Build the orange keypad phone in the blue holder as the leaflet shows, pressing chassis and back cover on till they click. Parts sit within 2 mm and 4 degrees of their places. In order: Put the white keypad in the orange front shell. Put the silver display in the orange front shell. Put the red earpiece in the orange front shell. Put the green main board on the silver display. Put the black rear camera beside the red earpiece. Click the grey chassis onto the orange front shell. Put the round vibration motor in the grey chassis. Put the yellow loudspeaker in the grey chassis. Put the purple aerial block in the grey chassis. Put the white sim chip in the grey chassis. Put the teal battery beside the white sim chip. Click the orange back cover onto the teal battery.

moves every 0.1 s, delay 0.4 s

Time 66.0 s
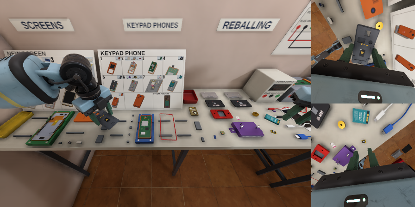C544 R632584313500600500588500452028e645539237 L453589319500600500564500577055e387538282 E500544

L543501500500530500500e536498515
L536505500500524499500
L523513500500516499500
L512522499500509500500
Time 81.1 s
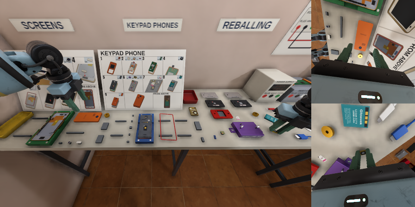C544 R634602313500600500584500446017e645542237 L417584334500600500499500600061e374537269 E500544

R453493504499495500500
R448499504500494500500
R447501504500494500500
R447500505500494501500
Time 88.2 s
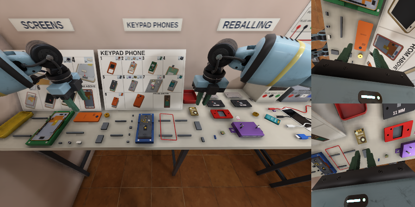C544 R557584336500600500600500497019e613531283 L417584334500600500499500600061e374537269 E500544

R551501508e514500486
R545501507500501499500
R538500506
R527500504
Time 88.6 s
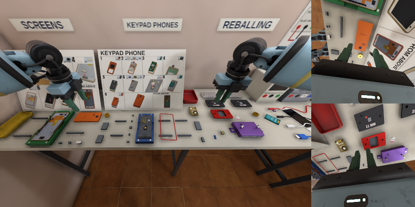C544 R580584340500600500600500495019e622533275 L417584334500600500499500600061e374537269 E500544

R516500503
R508500501
hold
hold
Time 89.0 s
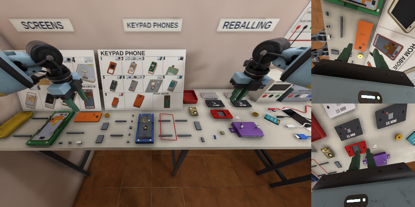C544 R596584342500600500600500495019e626533271 L417584334500600500499500600061e374537269 E500544

hold
B500499500
B500496500
B500491500
B501486500
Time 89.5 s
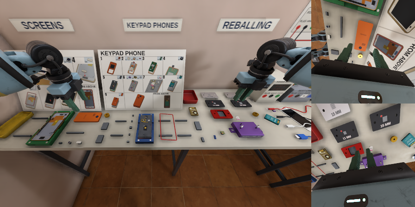C544 R598584343501600500600499494019e626534271 L417584334500600500499500600061e374537269 E500544

B501481500
B501477501
B500474501
B500471500
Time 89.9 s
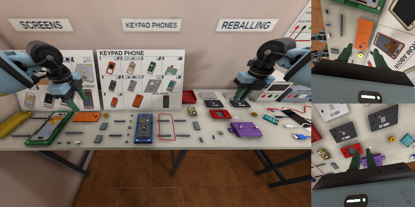C544 R598584343501600500600499494019e627534271 L417584334500600500499500600061e375537270 E500544

B501468500
B501465500
B501464501
B501463501
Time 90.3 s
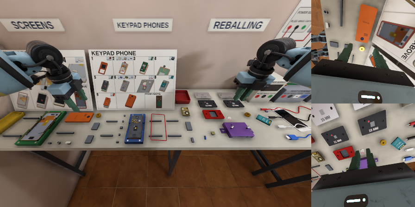C544 R598584343501600500600499494019e627534271 L417584334500600500499500600061e375537269 E500544

B501463501
B501463500
B501464500
B501465500
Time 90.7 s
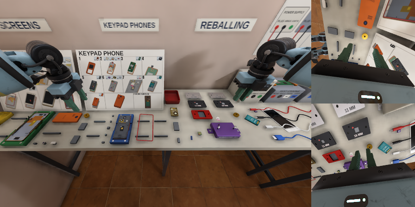C544 R598584343501600500600499494019e626534271 L417584334500600500499500600061e374537269 E500544

B501467501
B501470501
B501473500
B501477500
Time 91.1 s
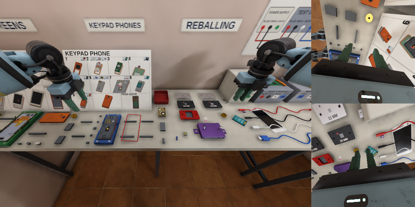C544 R598584343501600500600499494019e626534271 L417584334500600500499500600061e374537269 E500544

B501481500
B500486500
B500490500
B500495500
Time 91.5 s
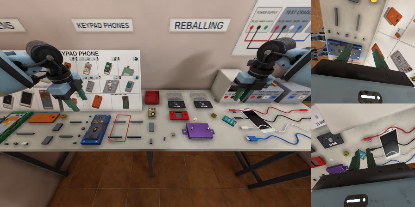C544 R598584343501600500600499494019e626534271 L417584334500600500499500600061e374537269 E500544

hold
hold
hold
hold
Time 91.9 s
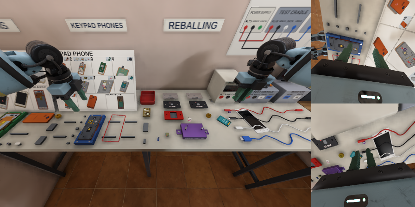C544 R598584343501600500600499494019e626534271 L417584334500600500499500600061e374537269 E500544

hold
R501509497
R502519495500501501500
R502530495
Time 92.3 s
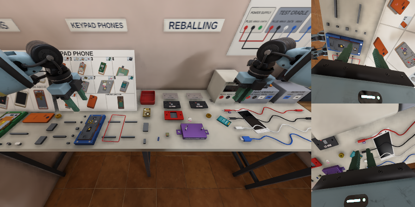C544 R598584343501600500600499494019e626534271 L417584334500600500499500600061e374537269 E500544

R502536497
R501533499
R500525500
R500513500
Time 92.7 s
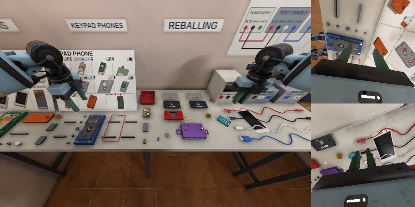C544 R599591341500600500600500494019e628537269 L417584334500600500499500600061e374537269 E500544

R500504500
hold
hold
hold
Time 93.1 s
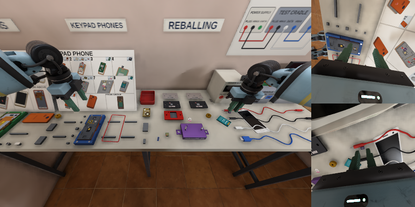C544 R599602341500600500600500494019e628541269 L417584334500600500499500600061e374537269 E500544

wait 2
R499506500500499499500
R499511499500498499500
R500510499
R501505500
R500503500
hold
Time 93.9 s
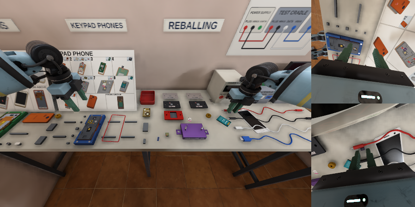C544 R599605341500600500600500495019e628542270 L417584334500600500499500600061e374537269 E500544

hold
R500500500500500500490
hold
hold
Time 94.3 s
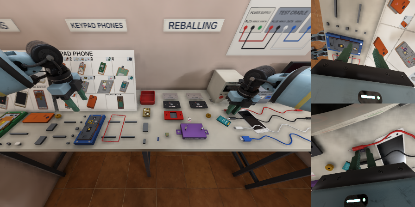C544 R599606341501600500600499495019e628543270 L417584334500600500499500600061e374537269 E500544

R500499500500500500497
R500499500500500500497
R500500500500500500497
R500499500500500500497
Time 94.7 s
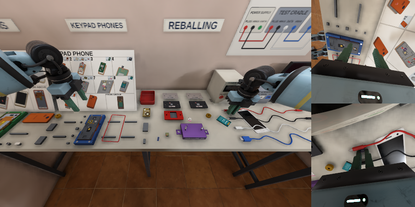C544 R599606341501600500600499495011e628543270 L417584334500600500499500600061e374537269 E500544

R500492500500500500497
R500482500500500500497
R498470499500500500497e500485499
R494462498500500500497
R484461495500499500497
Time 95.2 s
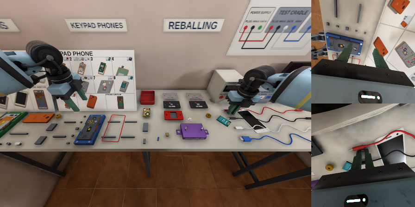C544 R599606341501600500600499495011e628542269 L417584334500600500499500600061e374537269 E500544

R474466491500499500497
R463478488500500500497
R455489485500500500497
R451497484499499500504
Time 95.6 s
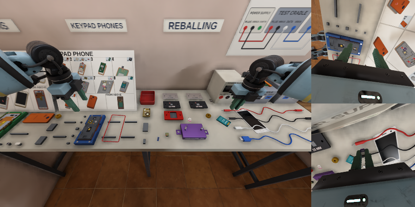C544 R597593340500600500600500496011e628536269 L417584334500600500499500600061e374538270 E500544

R450499484e487494513 Le500499500
R450500484e485494514
R449500483e482494516
R450501483500499500500
